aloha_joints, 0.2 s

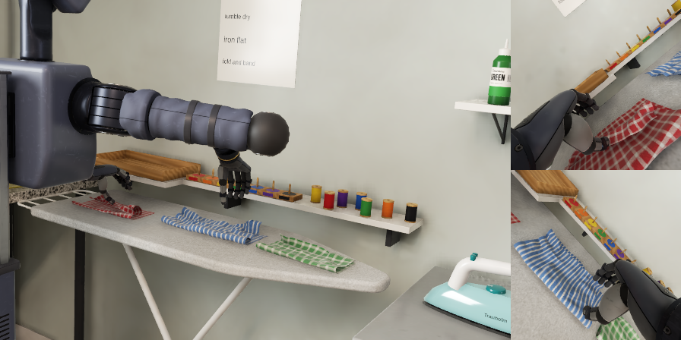R joints 78 74 -90 126 -129 56 -128, 484 -267 1002, 2 0 -100, 98 20 2, 53, tips 15 13 124, 21 81 125, 4 81 125, -13 82 122, -27 84 109. L joints 29 55 -65 121 -22 -46 81, 523 161 930, 54 -15 -83, -80 22 -56, 56, tips 15 -11 124, 21 -82 125, 4 -82 125, -13 -83 122, -27 -85 110. Torso joints 760. Base. Camera -926 -1122 1403, 86 47 -19, 49 -87 7
[0.502, 0.965, -1.130, 2.111, -0.377, -0.797, 1.415, 0.58, 0.015, -0.011, 0.124, 0.021, -0.082, 0.125, 0.004, -0.082, 0.125, -0.013, -0.083, 0.122, -0.027, -0.085, 0.110, 1.367, 1.287, -1.573, 2.196, -2.243, 0.974, -2.239, 0.55, 0.015, 0.013, 0.124, 0.021, 0.081, 0.125, 0.004, 0.081, 0.125, -0.013, 0.082, 0.122, -0.027, 0.084, 0.109, 0.760, 0.000, 0.000, 0.000]

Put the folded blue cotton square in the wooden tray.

[0.528, 0.959, -1.128, 2.102, -0.343, -0.795, 1.395, 0.57, 0.015, -0.013, 0.124, 0.021, -0.082, 0.125, 0.004, -0.082, 0.125, -0.013, -0.080, 0.122, -0.027, -0.082, 0.110, 1.367, 1.287, -1.573, 2.197, -2.243, 0.974, -2.239, 0.55, 0.015, 0.012, 0.124, 0.021, 0.080, 0.125, 0.004, 0.081, 0.125, -0.013, 0.081, 0.122, -0.027, 0.084, 0.109, 0.760, 0.000, 0.000, 0.000]
